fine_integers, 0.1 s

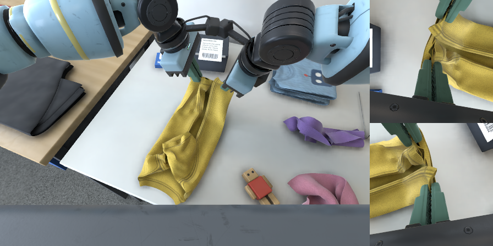R 529 -109 902, 37 20 -91, 85 -47 24, 3. L 559 -32 903, 10 -41 -91, -92 32 -25, 3. Base. Head 0 58. Camera 197 0 1251, 52 0 -85, 0 -100 0
52861,-10921,90208,25930,15985,6658,338,55908,-3218,90338,16427,-24239,6113,276,0,0,0,-15,10196

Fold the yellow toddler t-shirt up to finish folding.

50964,-10016,91109,25930,15989,6625,212,54023,-2314,91340,16304,-24237,6016,173,-7,16,-1,-15,10193
